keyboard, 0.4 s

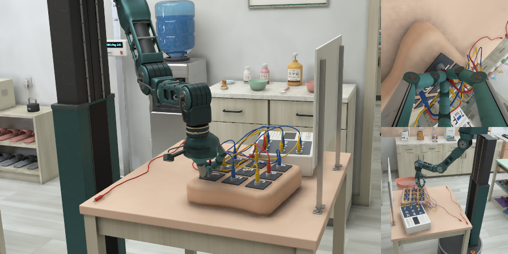R 36 452 1334, 20 75 63, 21 -66 72, 3, tips 0 -5 146, 10 6 149, -10 6 149. Base. Camera 552, -1 24 97, 100 4 0

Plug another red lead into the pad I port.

> d3 r11 w9 z24 thumb 0 -15 6 index 19 12 9 middle -20 12 9
